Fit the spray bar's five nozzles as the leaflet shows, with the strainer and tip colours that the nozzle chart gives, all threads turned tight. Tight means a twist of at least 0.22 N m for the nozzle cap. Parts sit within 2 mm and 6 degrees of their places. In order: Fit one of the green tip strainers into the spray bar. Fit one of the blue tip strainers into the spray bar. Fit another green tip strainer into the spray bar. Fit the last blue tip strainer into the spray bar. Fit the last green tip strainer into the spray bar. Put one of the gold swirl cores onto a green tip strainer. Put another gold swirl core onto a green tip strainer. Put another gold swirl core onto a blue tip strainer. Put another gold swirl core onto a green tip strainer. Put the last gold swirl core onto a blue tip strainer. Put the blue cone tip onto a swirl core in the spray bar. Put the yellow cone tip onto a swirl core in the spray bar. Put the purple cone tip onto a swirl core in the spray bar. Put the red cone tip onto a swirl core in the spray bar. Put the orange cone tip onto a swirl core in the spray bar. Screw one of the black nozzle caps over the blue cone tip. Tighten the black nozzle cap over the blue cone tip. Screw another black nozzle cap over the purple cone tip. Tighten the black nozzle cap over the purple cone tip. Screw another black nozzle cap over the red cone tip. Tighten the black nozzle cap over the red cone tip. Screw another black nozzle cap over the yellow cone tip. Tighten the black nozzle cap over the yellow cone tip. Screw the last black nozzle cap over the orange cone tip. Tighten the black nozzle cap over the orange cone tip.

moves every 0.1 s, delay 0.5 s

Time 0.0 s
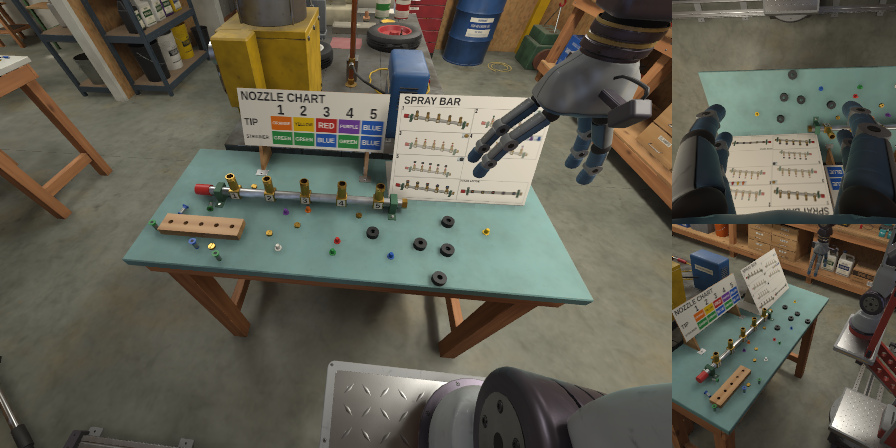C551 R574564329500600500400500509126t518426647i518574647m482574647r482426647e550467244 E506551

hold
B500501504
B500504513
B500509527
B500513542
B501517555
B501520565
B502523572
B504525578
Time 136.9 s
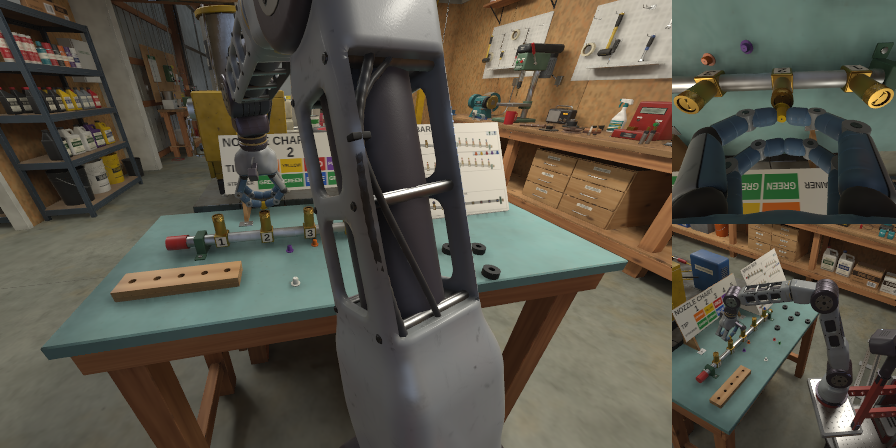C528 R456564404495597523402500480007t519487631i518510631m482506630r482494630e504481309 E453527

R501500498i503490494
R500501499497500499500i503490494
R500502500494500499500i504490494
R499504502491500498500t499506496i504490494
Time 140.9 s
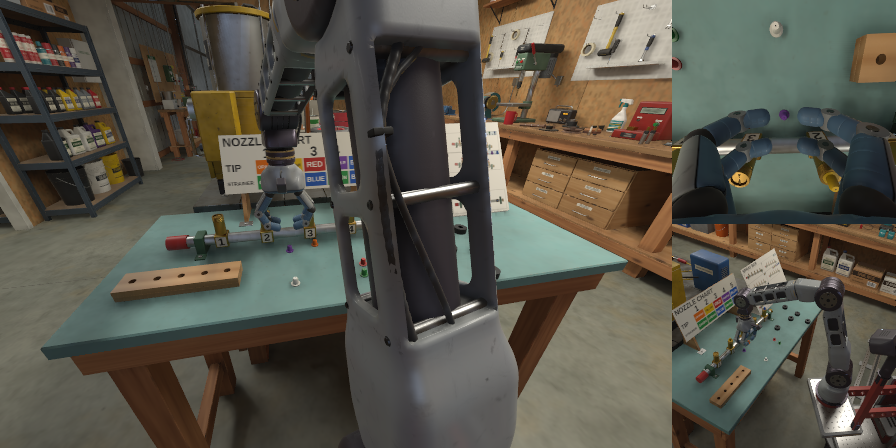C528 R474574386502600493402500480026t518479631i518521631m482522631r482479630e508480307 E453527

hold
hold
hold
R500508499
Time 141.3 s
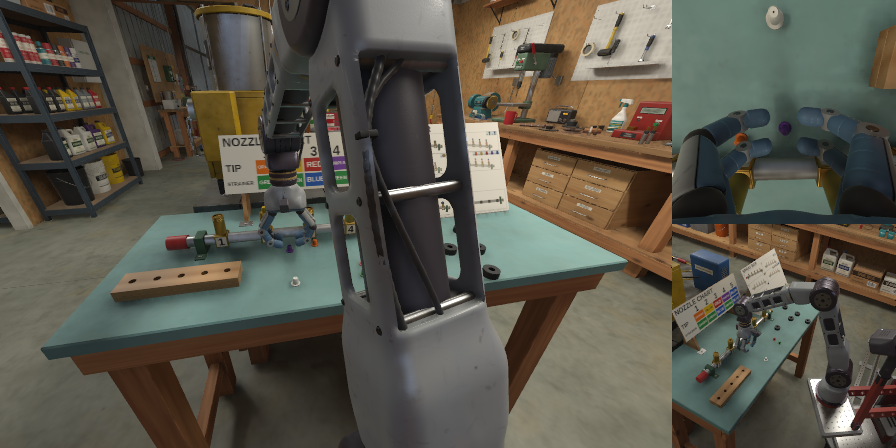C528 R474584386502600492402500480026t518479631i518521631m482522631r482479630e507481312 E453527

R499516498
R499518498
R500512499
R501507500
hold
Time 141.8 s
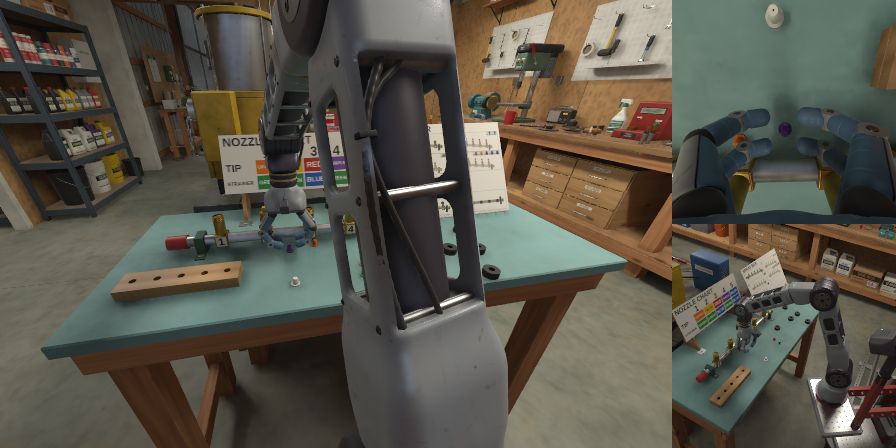C528 R474585386502600492402500480026t518479631i518521631m482522631r482479630e507482312 E453527

R500501500
hold
hold
Rt500504500i500496500m500497500r500503500
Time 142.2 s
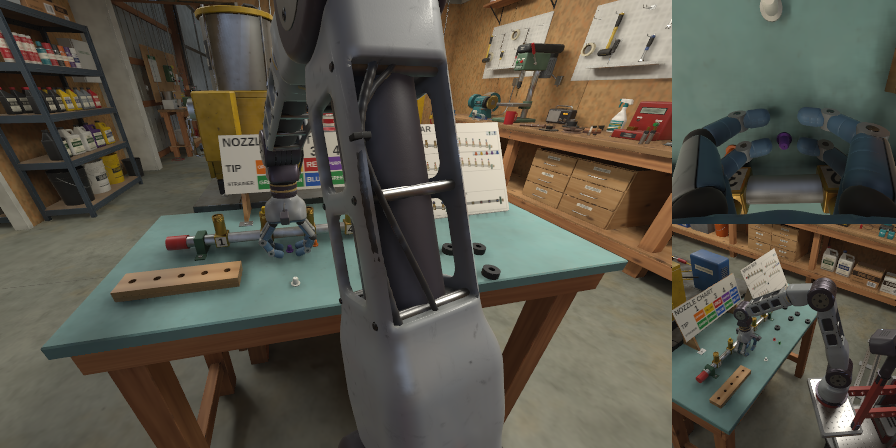C528 R474590386502600492402500480026t518479631i518521631m482522631r482479630e506482314 E453527

Rt500505500i500495500m500495500r500505500
Rt500505500i500495500
Rt500503500i500495500m500495500r500505500
Rt500502500i500495500m500495500r500505500
Rt500502500i500495500m500495500r500505500
Rt500503500i500495500m500495500r500505500
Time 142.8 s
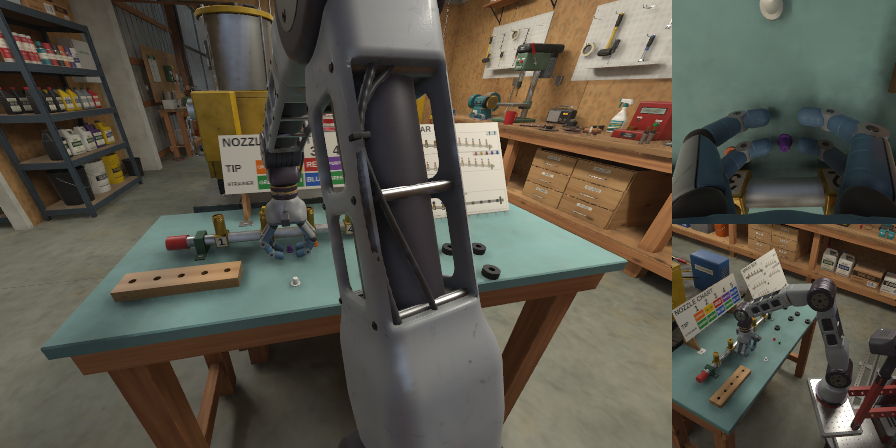C528 R474590386502600492402500480023t518481631i518520631m482521631r482480630e506482314 E453527

Rt500503500i500495500m500495500r500505500
Rt500504500i500495500m500500499r500499500
Rt500504500i500495500m500500499r500499500
Rt500504500i500495500
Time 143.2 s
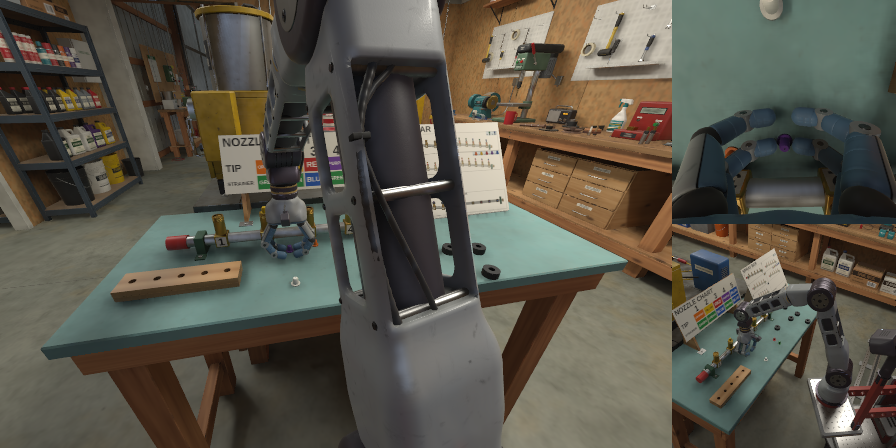C528 R474590386502600492402500480014t518485631i518515631m482516631r482485630e506482314 E453527

Rt500504500
Rt500504500
Rt500500499i500499499r500501499
Rt500501498i500496497m500497499r500504498
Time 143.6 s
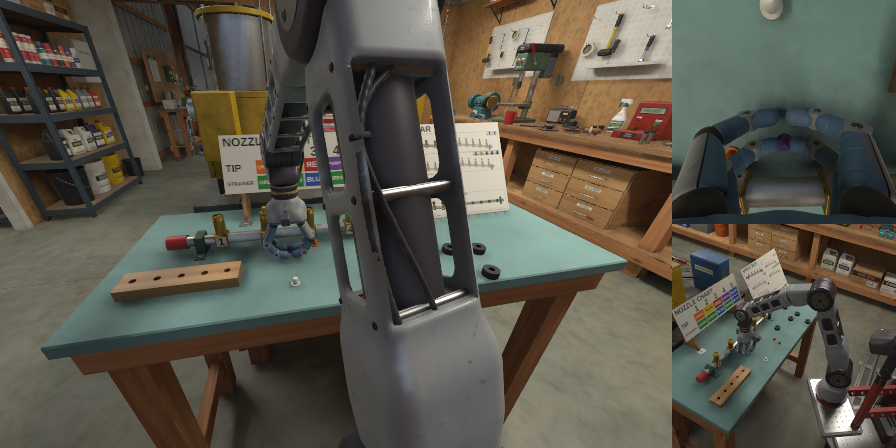C528 R474590386502600492402500480004t518489631i518508631m482513631r482487631e506482314 E453527

hold
Ri500496498m500496499
hold
Rr500503499
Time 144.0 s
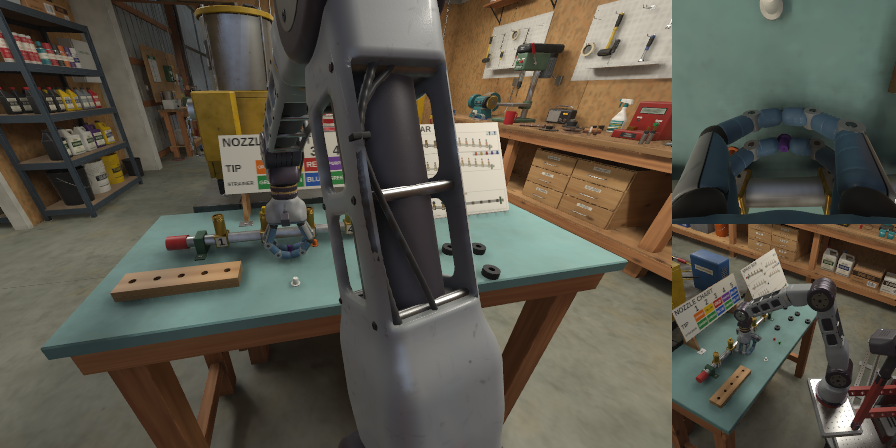C528 R474590386502600492402500480000t518492631i518506632m482513630r482487631e506482314 E453527

R500499500
R500495500
R500488501
R504477504
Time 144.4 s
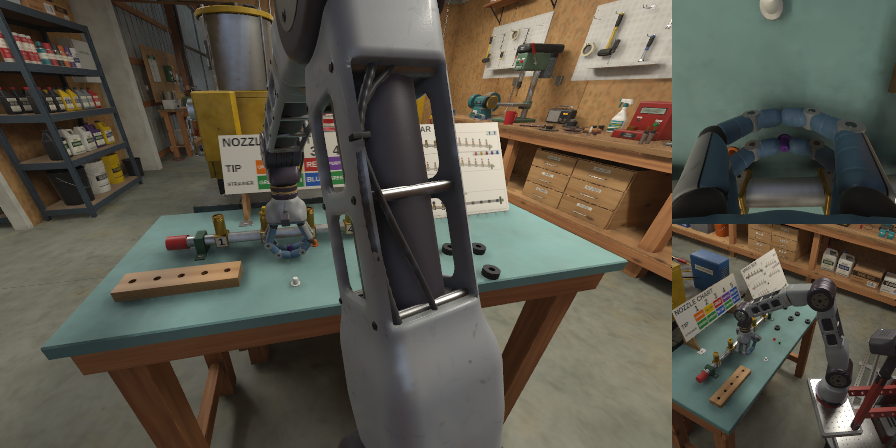C528 R474590386502600492402500480000t518492630i518505630m482512630r482488630e506482314 E453527

R510467506
R516459509501499500500
R521455510502499500500
R525455512502500500500
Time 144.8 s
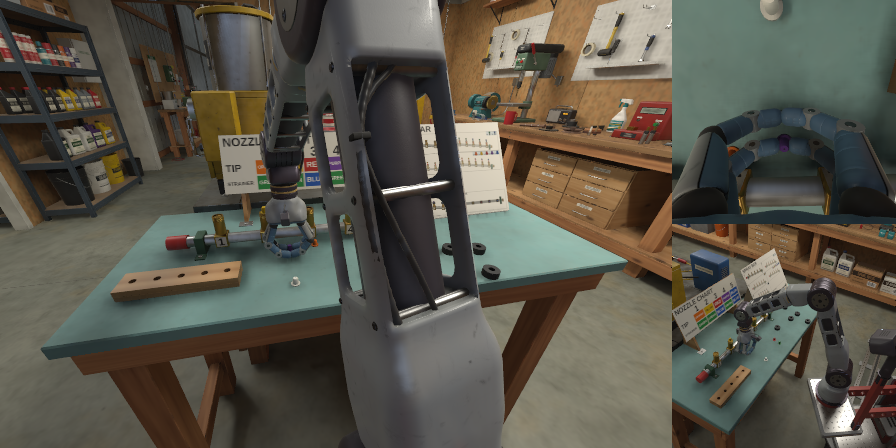C528 R474589386502600492402500480000t518492630i518504630m482512631r482488630e506482313 E453527

R530460514503500501500
R536473518503500501500
R543485520504500501500
R545497522504500500500
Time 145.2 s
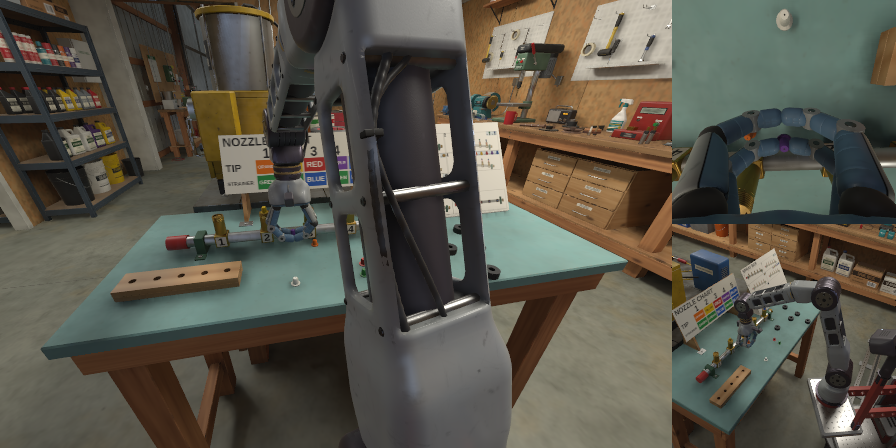C528 R477578388502600493402500479000t518492630i518504630m482512631r482488630e509480310 E453527

R544503521504500500500
R538507518503500500500
R531507514503500500500
R520506510
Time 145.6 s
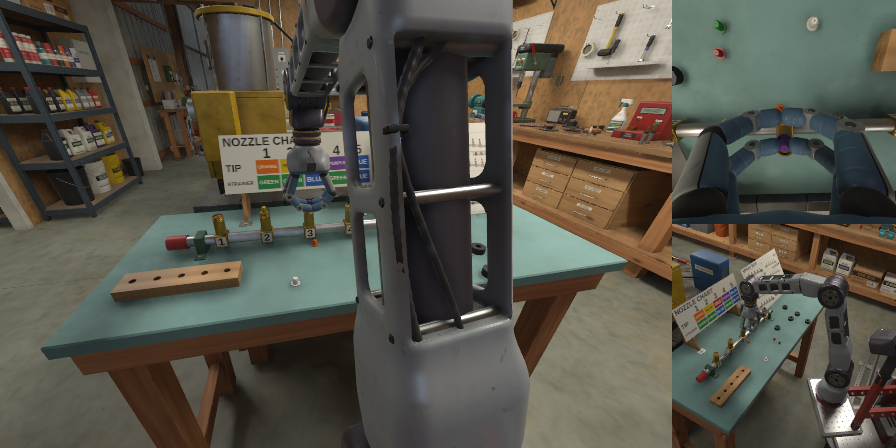C528 R491561395500600497402500479000t518492630i518504630m482512631r482488630e515479307 E453527

R512504506t500501499
R505502503i500498498
R503500501501500500500
hold
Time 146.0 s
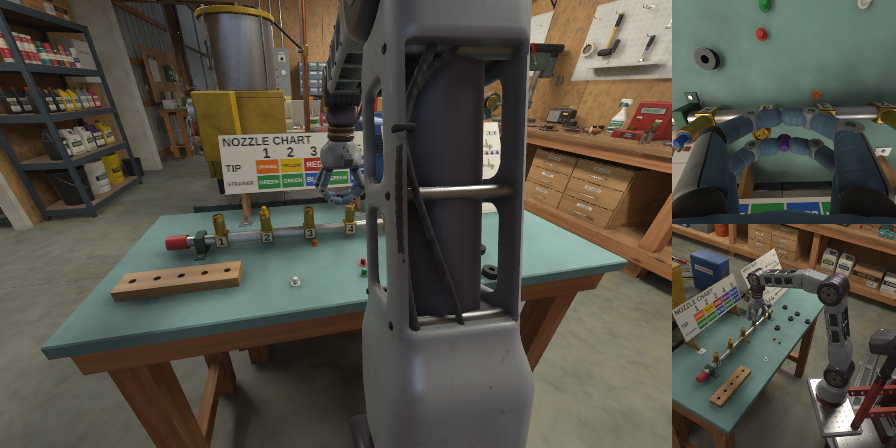C528 R508562403499600502402500479000t518492630i518504630m482512631r482488630e519479310 E453527

hold
hold
hold
R499505501
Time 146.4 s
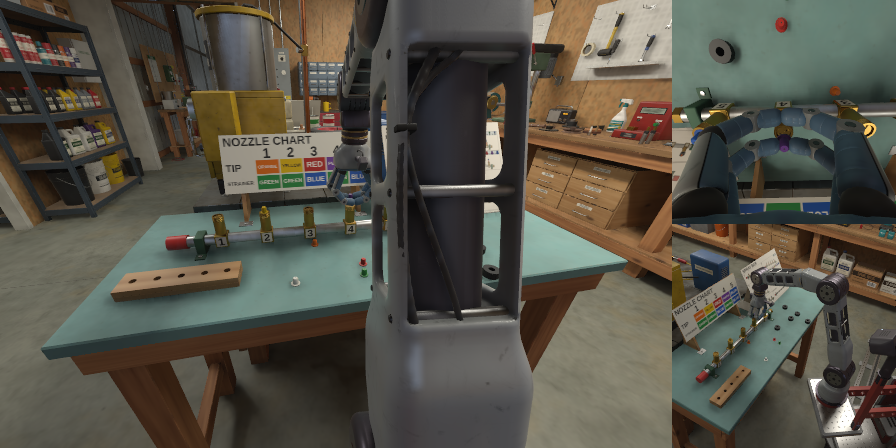C528 R512564405500600503402500479000t518491630i518504630m482512631r482488630e520480311 E453527

R499508501499500500500
R499509501
R500506500
R500504499
R500503499
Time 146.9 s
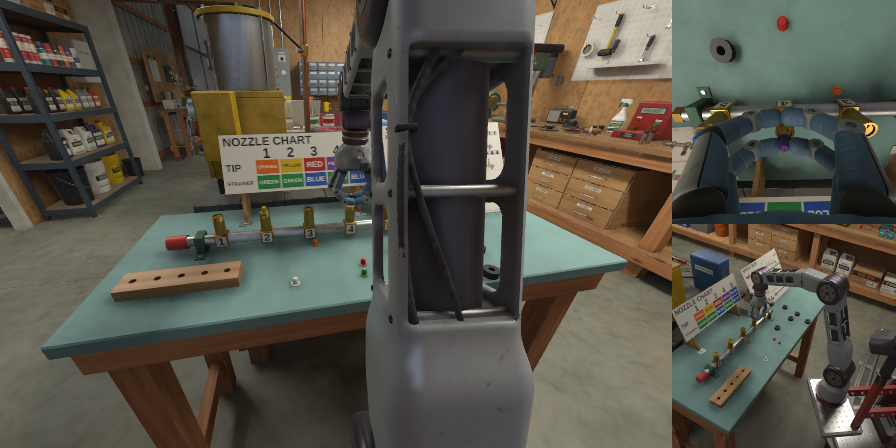C528 R513564405499600504402500479000t518492630i518505630m482512631r482488630e520480311 E453527

R500501499
hold
R501500500497500500500
R500500500493500499500
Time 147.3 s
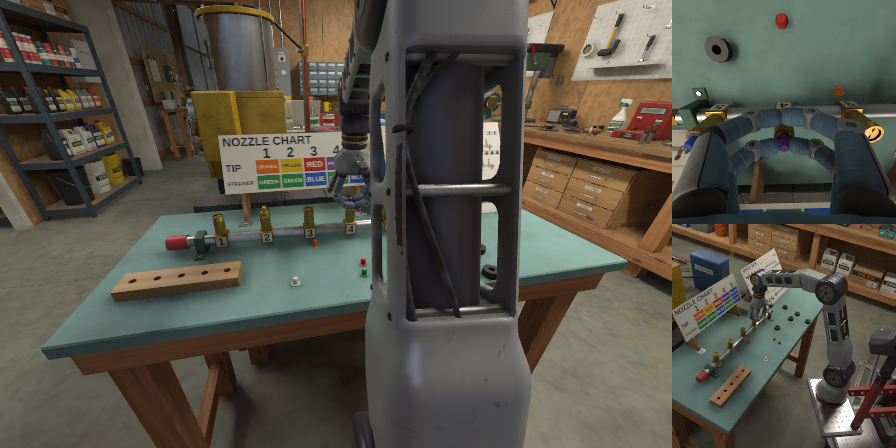C528 R512567406499600503402500479000t518492630i518505630m482512631r482488630e520480312 E453527

R500500501491500498500
R500500501492500498500
R500500501495500499500
hold
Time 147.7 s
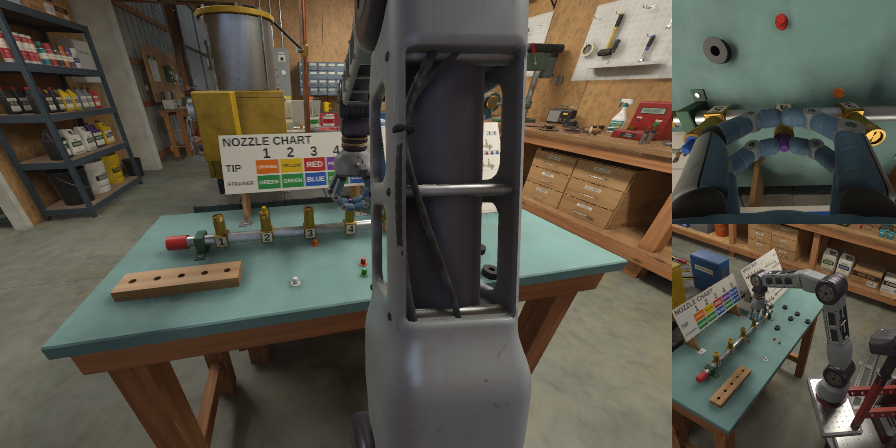C528 R512567405499600503402500479000t518492630i518505630m482512631r482488630e520480313 E453527

hold
R500501500
hold
hold
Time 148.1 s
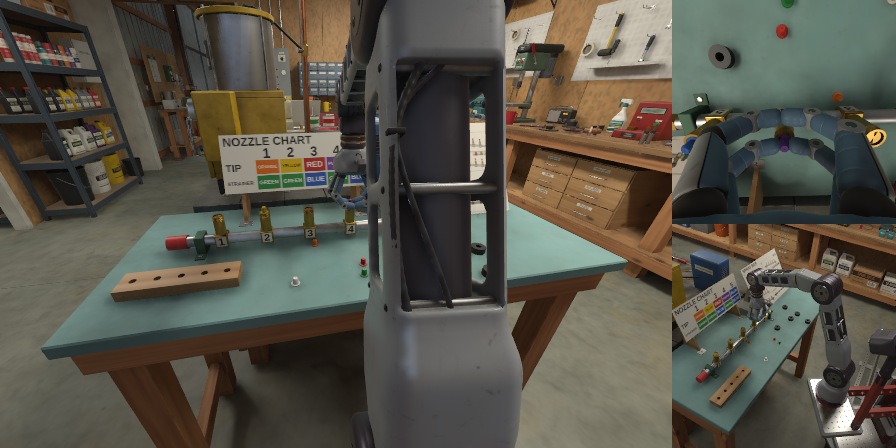C528 R513567405502600492402500479000t518492630i518505630m482512631r482488630e519483318 E453527

hold
Rt500500499i500499499m500498499r500502499
Rt500495500i500505500m500502499r500498499
Rt500489502i500513501m500506500r500494500
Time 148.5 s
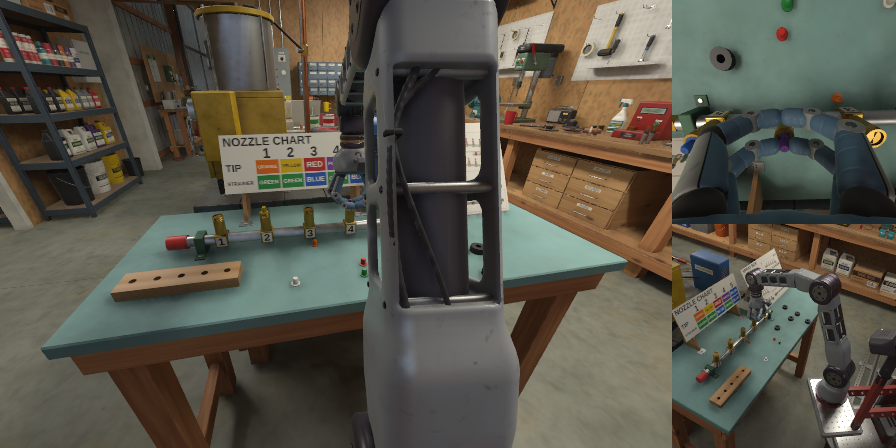C528 R512567405502600491402500479000t518492630i518505630m482512631r482488630e519483319 E453527

Rt500488501i500516501m500508500r500492500
Rr500493501
Rt500497499
Ri500502500
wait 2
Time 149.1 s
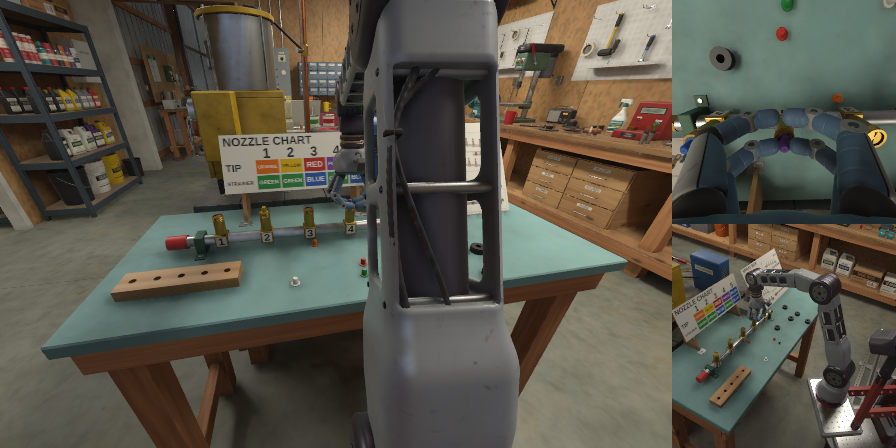C528 R512567405502600491402500479011t518485631i518511630m482515630r482485630e519483319 E453527

hold
R501502492501500500500t500499500i500501500m500501500r500499500
R503505483503500501500t500496500i500504500m500505500r500496500
R505511471506500501500t500495500i500505500r500495500
R507517463508501501500
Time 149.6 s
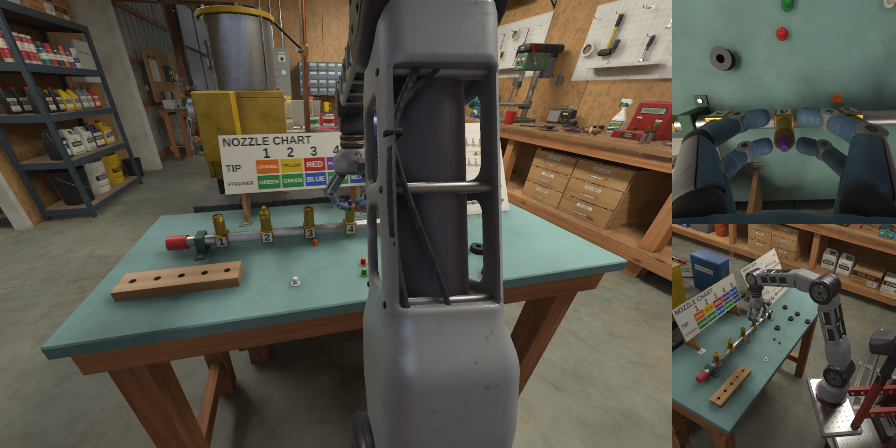C528 R512567405502600491402500479026t518479630i518521631m482521631r482479631e519483319 E453527

R507522459508501501500m500502500
R507525461507500502500
R505525469506500501500
R504521476505500501500
R502515485
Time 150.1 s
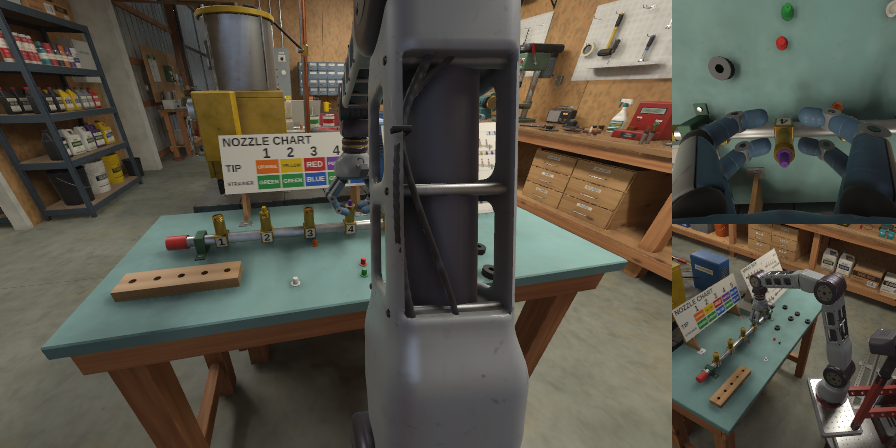C528 R514571397501600496402500479033t518475630i518524631m482524631r482476631e520478307 E453527

R502508491501500500500
R501504497
R501502498501500500500
R500501500
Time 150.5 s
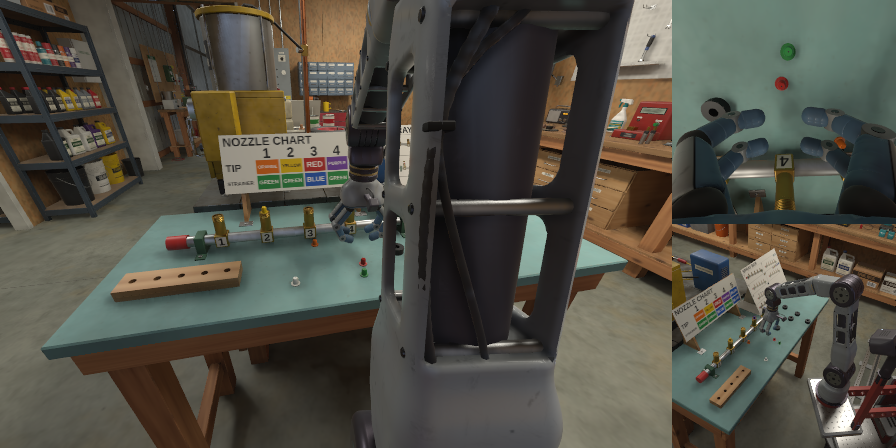C528 R516580384499600506402500480036t518474630i518526631m482526631r482474631e522475294 E453527

hold
hold
hold
R500506501t500505501i500496500m500496500r500504500
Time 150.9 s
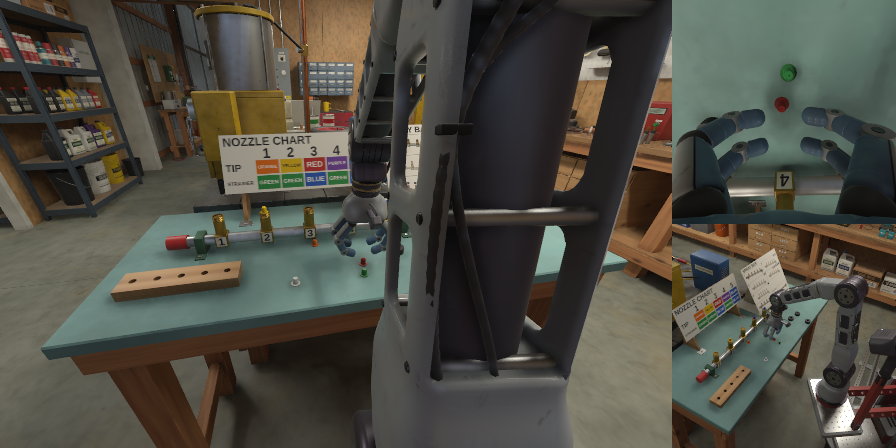C528 R517584380498600508402500480036t518474630i518526631m482526631r482474631e522475292 E453527

R500512502t500506501i500495500m500495500r500505500
R500516502i500495500m500495500r500505500
R500514501t500503500i500495500m500495500r500505500
R500510501i500495500m500495500r500505500
Rt500502500i500495500m500495500r500505500
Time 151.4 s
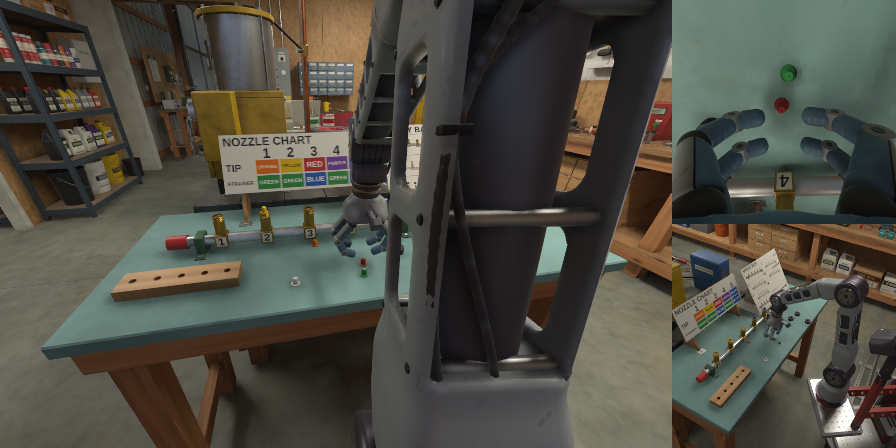C528 R517584380498600509402500480036t518474630i518526631m482526631r482474631e522475292 E453527

Rt500503500i500495500m500495500r500505500
R500500500t500503500i500495500m500495500r500505500
Rt500504500i500495500m500495500r500505500
Rt500504500i500495500m500495500r500505500
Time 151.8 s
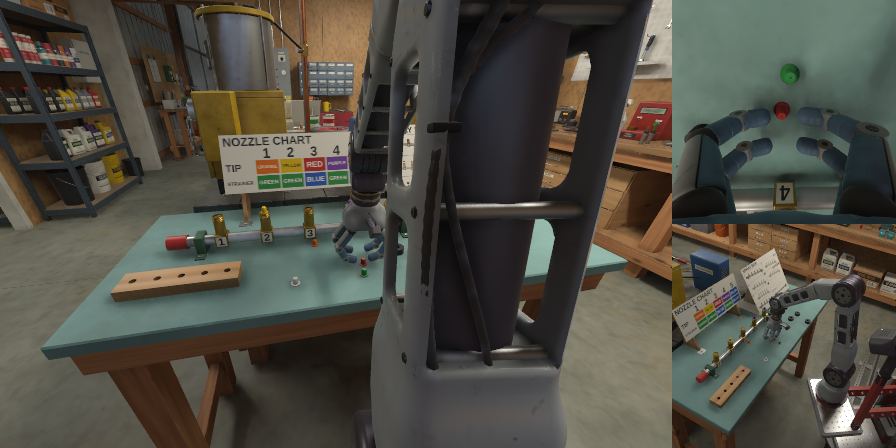C528 R517589381498600509402500480024t518480631i518520631m482520631r482480631e522476296 E453527

Rt500504500i500495500m500495500r500505500
Rt500504500i500495500m500495500r500505500
Rt500499499i500500499m500495500r500505500
Rt501501499i500498499m500497500r500503500
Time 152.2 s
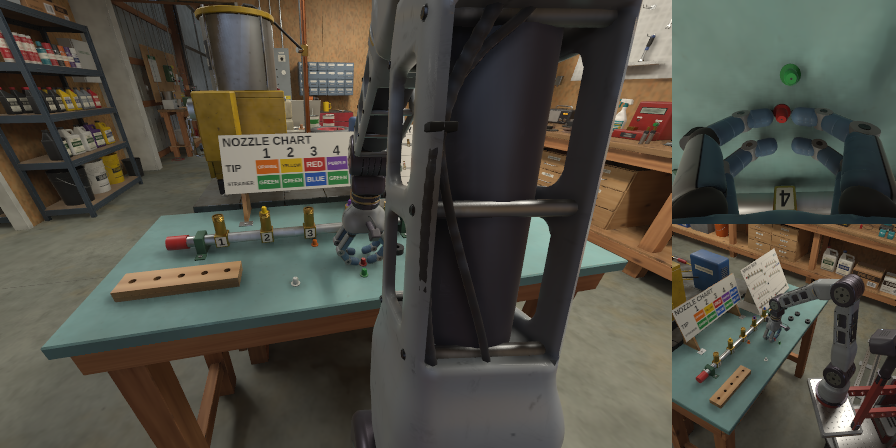C528 R517590381498600509402500480015t518483631i518514631m482514631r482486631e522476296 E453527

Rt501503498i500495497m500498498r500502498
R500497500t500506497i500492496m500495496r500505496
R500491500t500507496i500490495m500493495r500507495
R496482504
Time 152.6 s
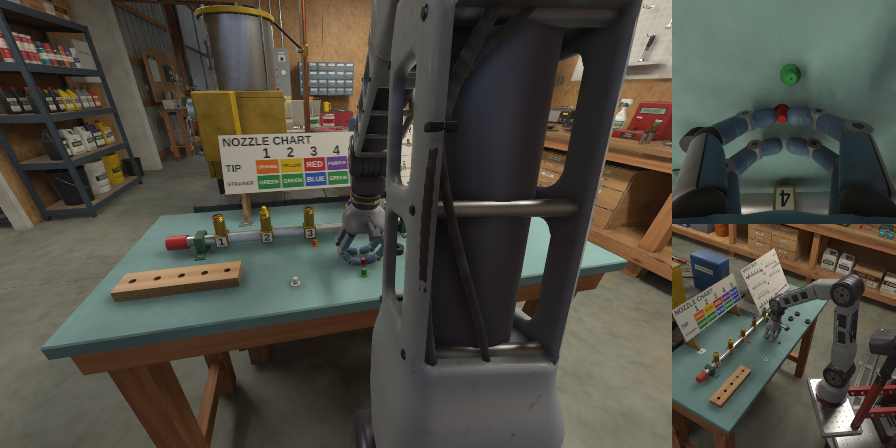C528 R517590381498600509402500480008t518486632i518511632m482508631r482492631e521476296 E453527

R487474511501500500500t500507497i500490495
R477468519502500500500
R470465525503500501500
R467465529503500501500
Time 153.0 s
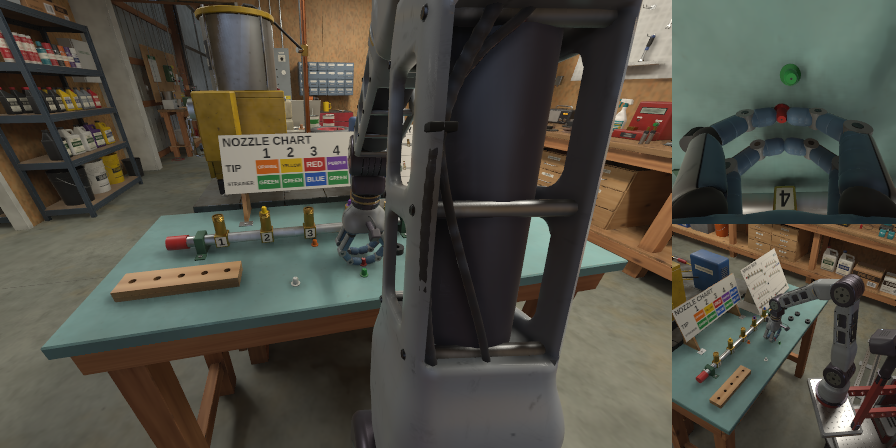C528 R517589381498600509402500480007t518487631i518510631m482506630r482494630e522475295 E453527

R466465530503500501500
R464469531504500501500
R462475532504500501500
R463484532504500501500
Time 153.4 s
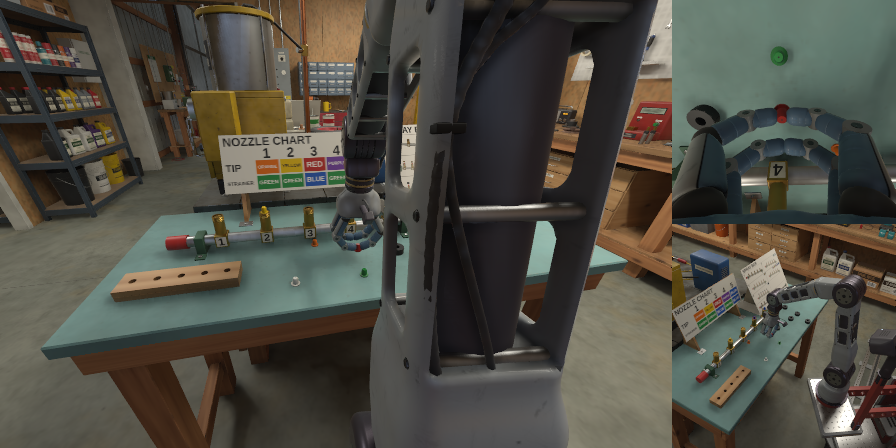C528 R512580385498599510402500480007t518487631i518510631m482506629r482494629e521475294 E453527

R468493528503500501500
R476500521503500501500
R484502514
R492501508
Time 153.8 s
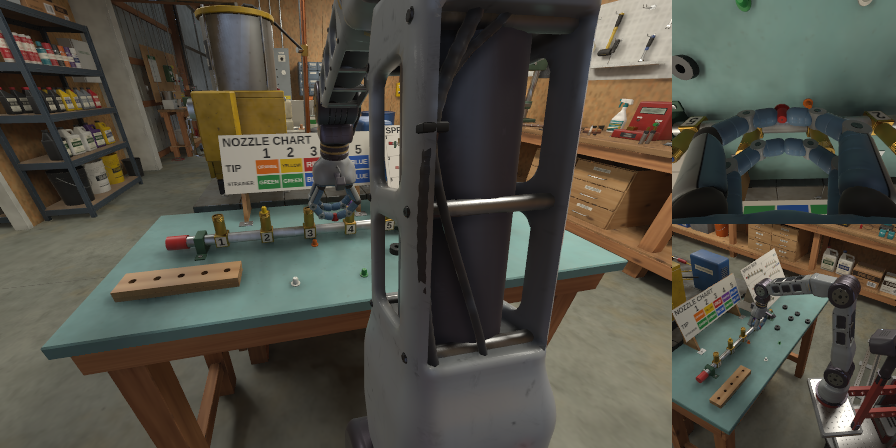C528 R496565398497599516402501480007t518487631i518510631m482506629r482494629e517477301 E453527

R496501504
R499501501501500501500
hold
hold
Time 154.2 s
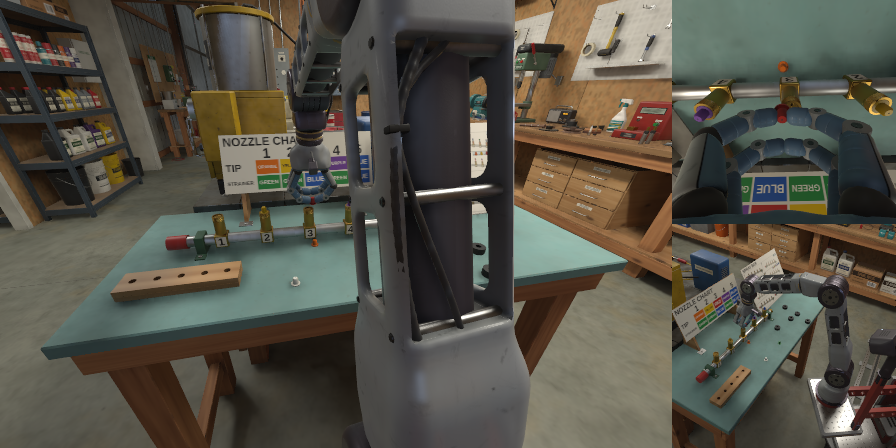C528 R484562409497598519402501480007t518487631i518510631m482506629r482494629e513479308 E453527

R500500500
hold
hold
R500504498
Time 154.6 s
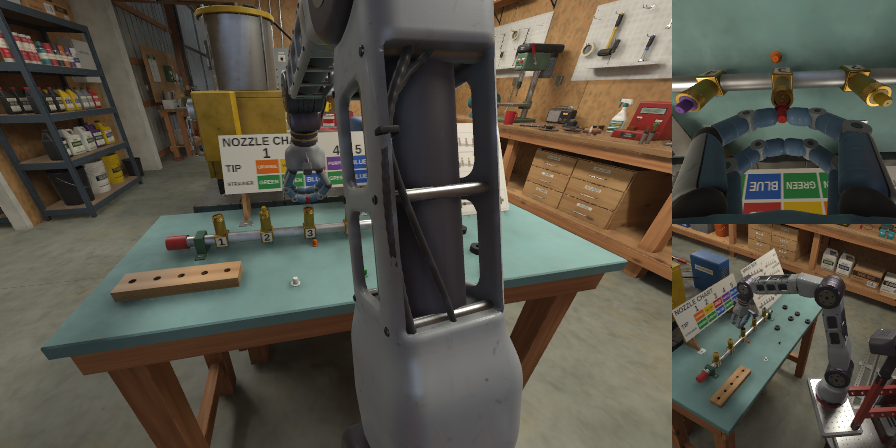C528 R483563410496598520402500480007t518487631i518510631m482506629r482494629e512480309 E453527

R501508496501500500500
R501509496
R500506498
R500504500
R500502500
R500501499
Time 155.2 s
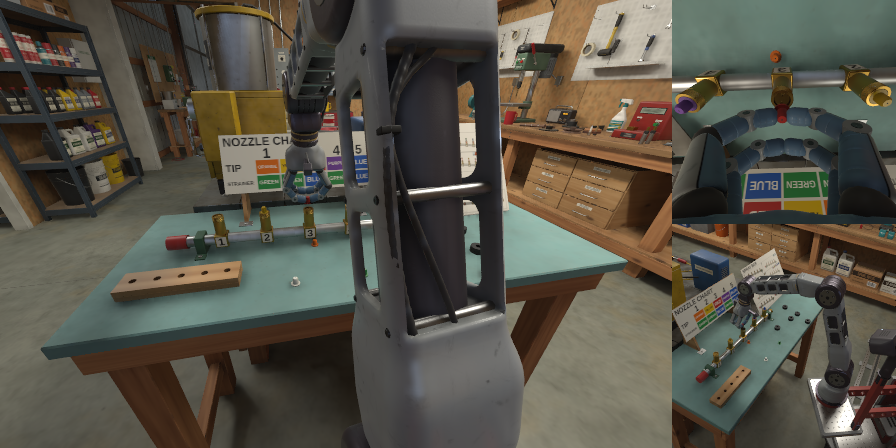C528 R483564410496598520402500480007t518487631i518510631m482506629r482494629e512479308 E453527

R500501498
R500501499497500500500
R500502501493500499500t500506497i501490495
R500503502491500498500i501490495
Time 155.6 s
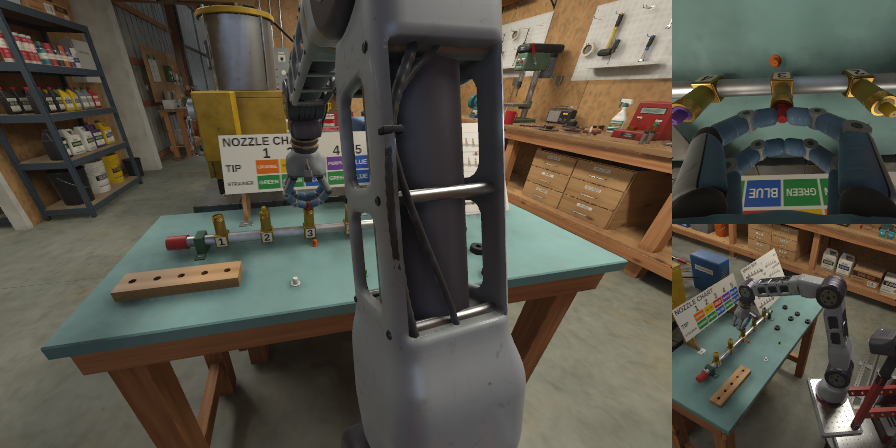C528 R483566409496598521402500480007t518487631i518510631m482506629r482494629e512479308 E453527

R500502501492499498500i501490495
R500502501495499499500i501490495
Ri501490494
R500500500i501490494
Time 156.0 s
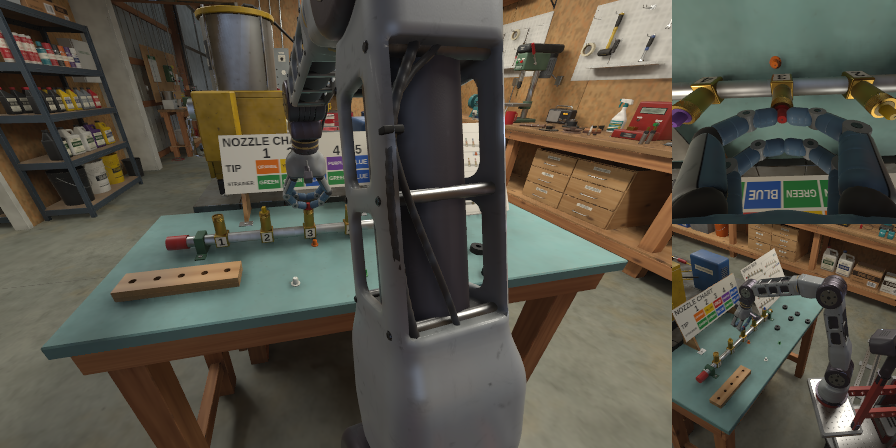C528 R483566409496598519402500480007t518487631i518510631m482506629r482494629e512480310 E453527

Ri501490495
Ri501490495
Rt500503498i501495497m500497498r500503498
Rt500500499i500499500m500499500r500501500
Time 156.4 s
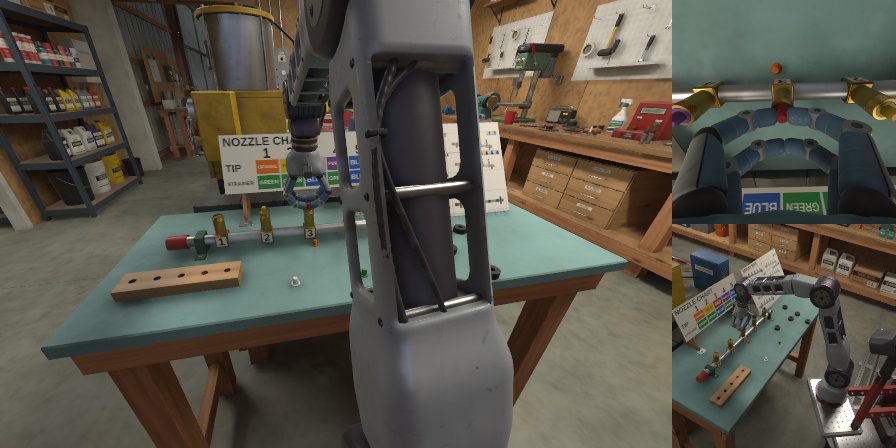C528 R483567409498600510402500479007t518487631i518510631m482506629r482494629e511482315 E453527

Rt500499500i500501500m500501500r500499500
hold
Rt500499500i500501500m500501500r500499500
Rt500499500m500501500r500499500
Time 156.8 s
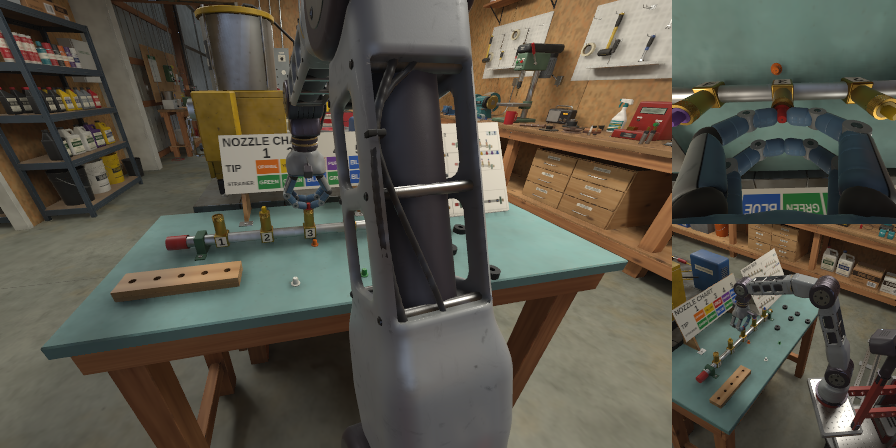C528 R483567409498600510402500479007t518487631i518510631m482506629r482494629e511482314 E453527

Rt500495500i500505500m500505500r500495500
Rt500492499i500510499m500511500r500489500
Rt500493500i500509499m500512501r500488501
Rt500498500i500505500
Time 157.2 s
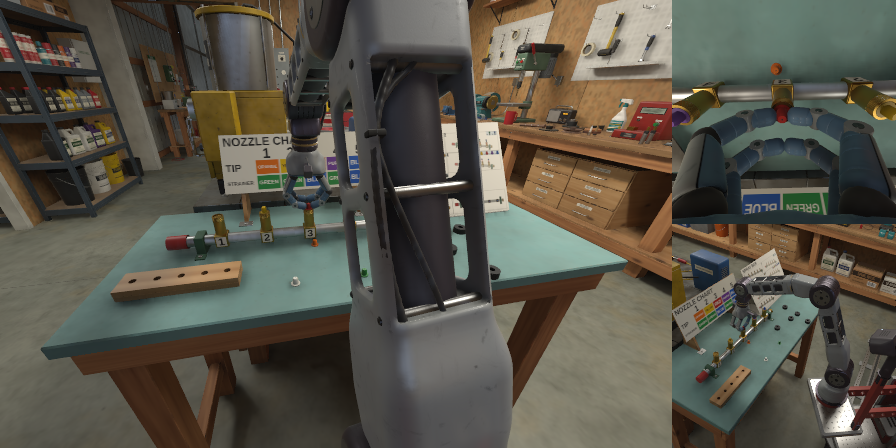C528 R483567409498600510402500479010t518486631i518512631m482507630r482493630e511482314 E453527

Rt500501500i500501500
hold
hold
hold
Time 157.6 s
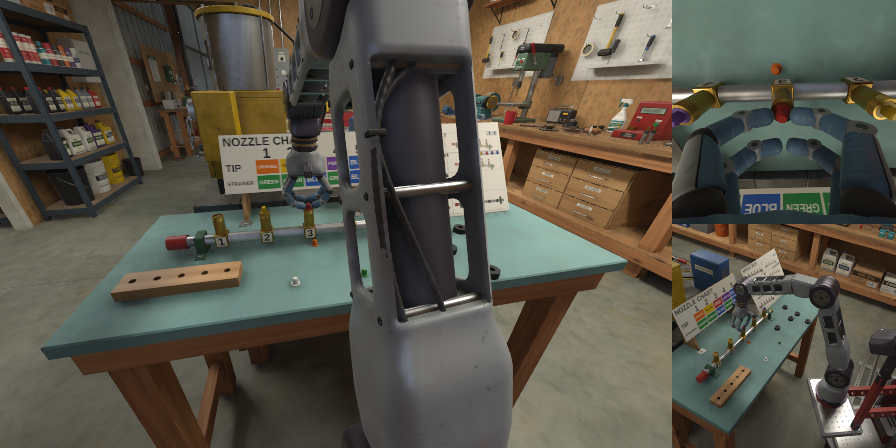C528 R483567409498600510402500479018t518481631i518516631m482511630r482489630e511482314 E453527

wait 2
R503492494t500499500i500501500m500501500r500499500
R507485486
R512487470
R514500459499500499500m500501500
R512520460
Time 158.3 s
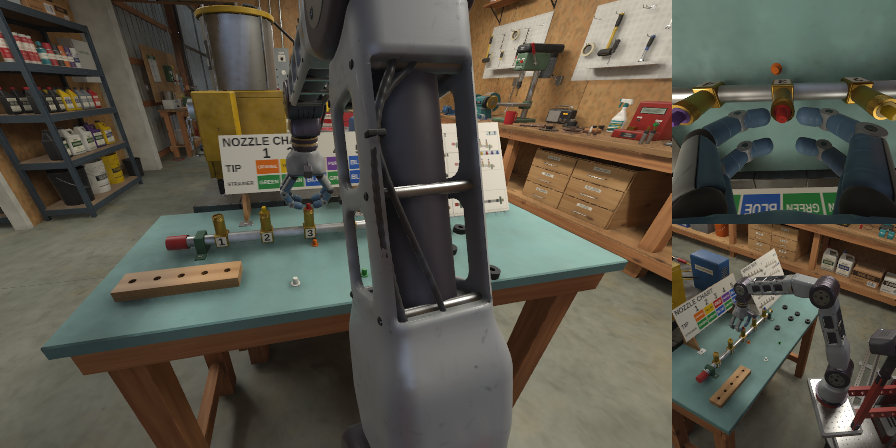C528 R483567409498600510402500479025t518479631i518520631m482520631r482480631e511482314 E453527

R508538472
R504545488
R501539499
R499529504
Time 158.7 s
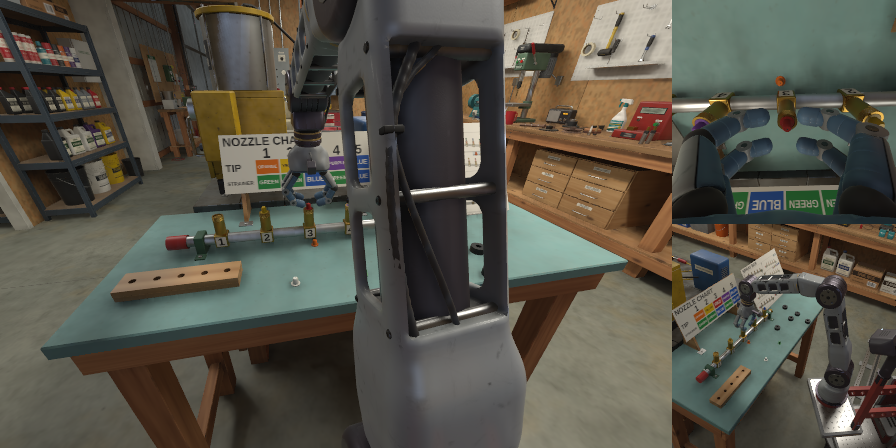C528 R487564398498600510402500479027t518479631i518521631m482521631r482479631e514478304 E453527

R499517503
R500508502
hold
R500501500
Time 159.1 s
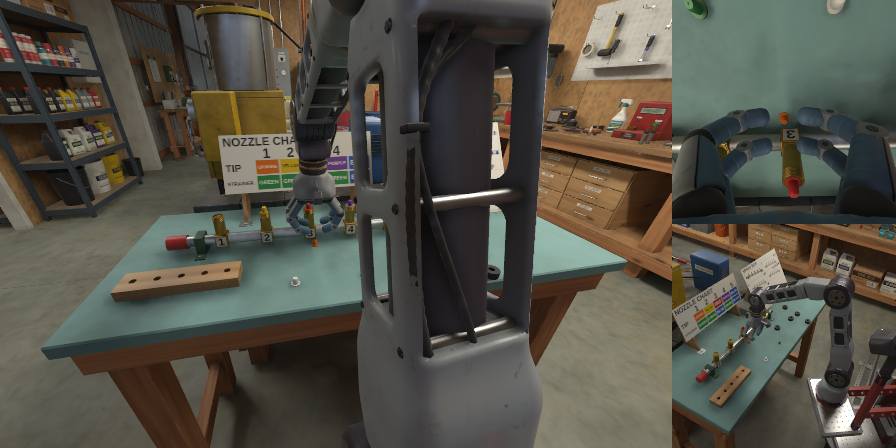C528 R489577392499600509402500479027t518478631i518521631m482522631r482479631e515477301 E453527

hold
hold
hold
R500505501
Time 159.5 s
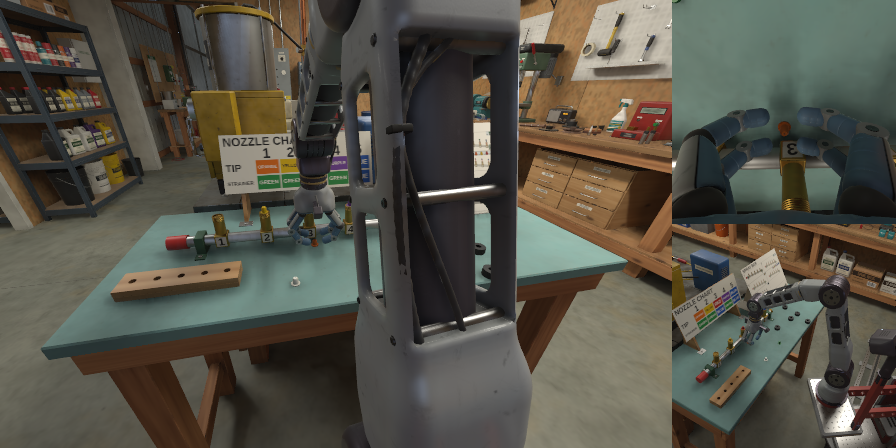C528 R489584393499600509402500479027t518478631i518521631m482522631r482479631e514478306 E453527

R499511502499501500500
R499514502
R500512501
R500510500
R500508501
R500504501
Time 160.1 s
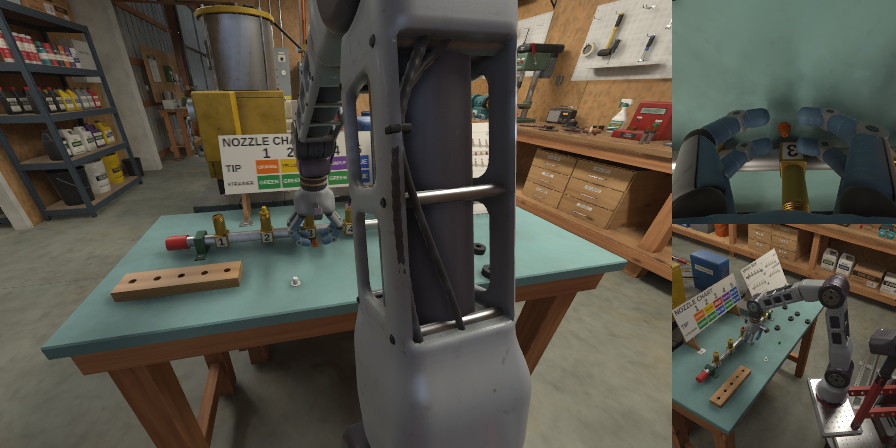C528 R489586393499600508402500480027t518478631i518521631m482522631r482479631e513479307 E453527

hold
R500500500
hold
hold
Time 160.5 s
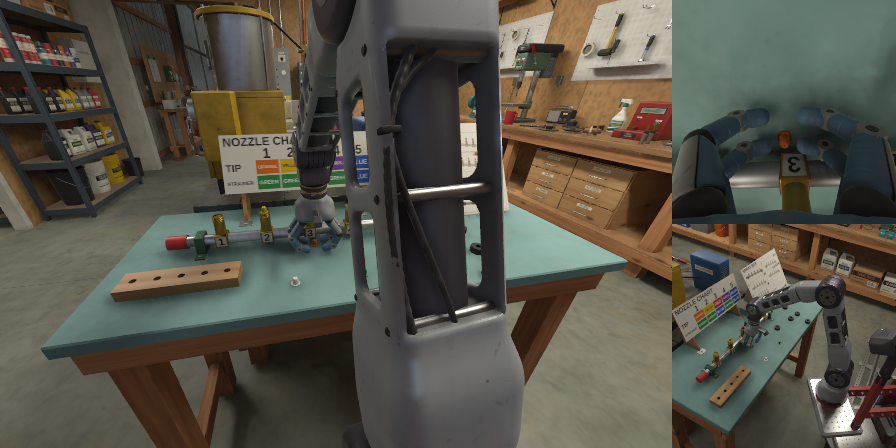C528 R489590393499600508402500480027t518478631i518521631m482522631r482479631e512480310 E453527

Rt500504500i500496500m500496500r500504500
Rt500505500i500494500m500495500r500505500
Rt500505500m500495500r500505500
Rt500503500i500494500m500495500r500505500
Rt500503500i500494500m500495500r500505500
Ri500494500m500495500r500505500
Rt500503500i500494500m500495500r500505500
